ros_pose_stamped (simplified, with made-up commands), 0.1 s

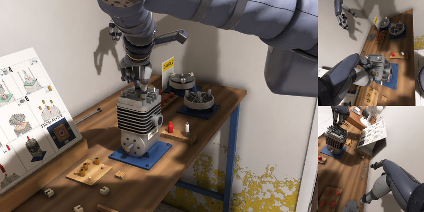R 601 -326 1092, 0 0 -100, 48 88 0, 96, tips 15 -12 123, 24 104 125, 7 106 125, -10 40 66, -21 39 59. L 444 15 1015, -1 1 -100, -45 89 1, 3, tips 16 -38 124, 25 -56 126, 5 -55 124, -10 -41 57, -22 -41 52. Base. Camera 175 841 1380, 24 -88 -42, -97 -25 -1
right_pose: {position: {x: 0.6007, y: -0.3264, z: 1.0919}, orientation: {x: -0.248, y: -0.969, z: 0.002, w: 0.000}}
right_gripper: {position: 0.0960}
right_thumb: {thumb_x: 0.0153, thumb_y: -0.0121, thumb_z: 0.1227}
right_index: {index_x: 0.0236, index_y: 0.1036, index_z: 0.1251}
right_middle: {middle_x: 0.0065, middle_y: 0.1058, middle_z: 0.1252}
right_ring: {ring_x: -0.0098, ring_y: 0.0404, ring_z: 0.0659}
right_little: {little_x: -0.0210, little_y: 0.0393, little_z: 0.0594}
left_pose: {position: {x: 0.4443, y: 0.0146, z: 1.0154}, orientation: {x: 0.232, y: -0.973, z: -0.005, w: 0.002}}
left_gripper: {position: 0.0029}
left_thumb: {thumb_x: 0.0164, thumb_y: -0.0376, thumb_z: 0.1239}
left_index: {index_x: 0.0247, index_y: -0.0565, index_z: 0.1259}
left_middle: {middle_x: 0.0053, middle_y: -0.0545, middle_z: 0.1243}
left_ring: {ring_x: -0.0101, ring_y: -0.0411, ring_z: 0.0571}
left_little: {little_x: -0.0216, little_y: -0.0412, little_z: 0.0516}
base: {forward: 0.0000, left: 0.0000, turn_left: 0.000}

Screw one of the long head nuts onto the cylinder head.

right_pose: {position: {x: 0.6002, y: -0.3265, z: 1.0921}, orientation: {x: -0.248, y: -0.969, z: 0.002, w: 0.000}}
right_thumb: {thumb_x: 0.0152, thumb_y: -0.0122, thumb_z: 0.1227}
right_index: {index_x: 0.0237, index_y: 0.1053, index_z: 0.1244}
right_middle: {middle_x: 0.0066, middle_y: 0.1060, middle_z: 0.1253}
right_ring: {ring_x: -0.0098, ring_y: 0.0405, ring_z: 0.0660}
right_little: {little_x: -0.0206, little_y: 0.0393, little_z: 0.0593}
left_pose: {position: {x: 0.4453, y: 0.0136, z: 1.0165}, orientation: {x: 0.124, y: -0.992, z: -0.002, w: -0.003}}
left_gripper: {position: 0.0000}
left_thumb: {thumb_x: 0.0156, thumb_y: -0.0482, thumb_z: 0.1202}
left_index: {index_x: 0.0222, index_y: -0.0480, index_z: 0.1225}
left_middle: {middle_x: 0.0055, middle_y: -0.0506, middle_z: 0.1224}
left_ring: {ring_x: -0.0104, ring_y: -0.0411, ring_z: 0.0571}
left_little: {little_x: -0.0214, little_y: -0.0418, little_z: 0.0512}
base: {forward: 0.0001, left: 0.0000, turn_left: 0.000}
